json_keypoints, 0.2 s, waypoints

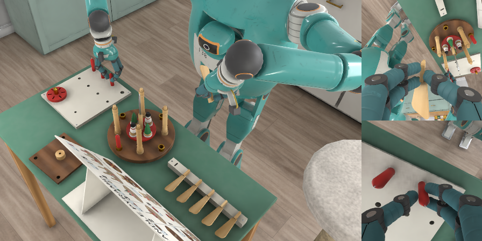R 341 -321 44, -2 6 -100, -40 92 6, 8, tips 0 -14 146, 12 12 147, -12 11 147. L 432 174 337, -29 -41 -86, 81 -59 0, 1, tips 0 10 145, 12 -8 146, -12 -8 147. Base. Camera 1012 501 976, -54 -39 -75, -62 78 4
{"right": {"points": [343.4, -328.5, 164.0, 347.0, -333.7, 43.4, 335.9, -308.0, 45.2], "thumb": [0.0, -13.5, 145.6], "index": [11.5, 12.4, 146.6], "middle": [-11.5, 10.8, 147.0]}, "left": {"points": [467.1, 223.1, 440.8, 440.3, 167.9, 337.2, 423.2, 180.3, 337.2], "thumb": [0.0, 9.9, 145.2], "index": [11.5, -8.5, 146.5], "middle": [-11.5, -8.4, 146.9]}, "base": [0.0, 0.0, 0.000]}

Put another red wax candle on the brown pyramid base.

{"right": {"points": [343.3, -328.5, 164.0, 345.3, -330.1, 43.6, 337.4, -311.8, 44.9], "thumb": [0.0, -8.5, 145.6], "index": [11.5, 7.4, 146.6], "middle": [-11.5, 4.8, 147.0]}, "left": {"points": [467.3, 223.0, 440.9, 440.0, 168.1, 337.3, 423.8, 179.8, 337.3], "thumb": [0.0, 0.9, 141.1], "index": [11.5, -0.7, 143.4], "middle": [-11.5, 0.8, 143.5]}, "base": [-0.1, 0.0, 0.000]}
